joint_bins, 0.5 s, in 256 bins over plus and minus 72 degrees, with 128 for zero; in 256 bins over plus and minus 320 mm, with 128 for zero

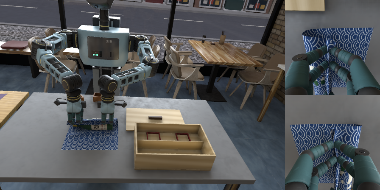R joints 94 16 -107 66 -80 78 47, 564 -87 72, -1 0 -100, -100 -1 1, 0, tips 18 -4 131, 19 10 131, -19 17 129, -19 2 128. L joints 80 15 -82 64 -101 90 49, 563 69 73, 0 0 -100, 100 0 0, 0, tips 18 0 130, 19 -14 130, -19 -14 131, -19 0 130. Torso joints 657. Base. Camera 1354 144 704, -86 9 -50, 6 99 8

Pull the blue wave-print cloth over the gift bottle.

127 124 129 120 129 129 124 68 128 109 135 128 149 140 128 144 137 128 106 139 129 124 128 119 128 127 123 67 128 147 136 128 110 138 128 109 139 128 152 140 128 128 128 128
